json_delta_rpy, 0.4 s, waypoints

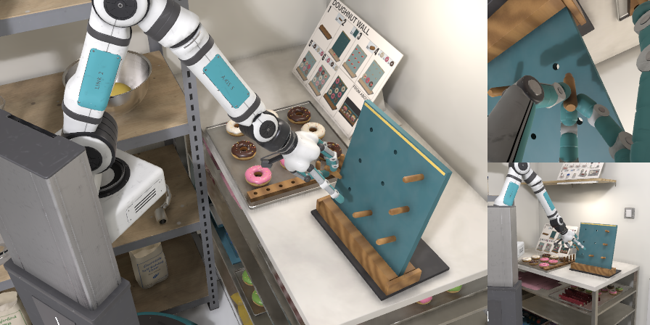R 424 -404 186, 52 -46 -72, 65 -32 69, 7, tips 0 -11 145, 90 -29 145, 7 11 146, -6 9 146, -93 -30 144. Base. Camera -563 -835 1146, 62 43 -66, 54 -84 -3

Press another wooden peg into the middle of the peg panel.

{"arm": {"position": {"x": -42.5, "y": -48.0, "z": 21.4}, "rotation": {"roll": -6.8, "pitch": -15.8, "yaw": 2.4}, "grip": 0.11, "thumb": {"thumb_x": 0.0, "thumb_y": 28.0, "thumb_z": -23.0}, "index": {"index_x": 0.5, "index_y": -0.2, "index_z": -0.2}, "middle": {"middle_x": -16.4, "middle_y": -23.6, "middle_z": -21.2}, "ring": {"ring_x": 17.1, "ring_y": -23.3, "ring_z": -21.8}, "little": {"little_x": 2.4, "little_y": 0.1, "little_z": 1.3}}, "base": {"forward": 0.0, "left": -0.1, "turn_left": 0.0}}
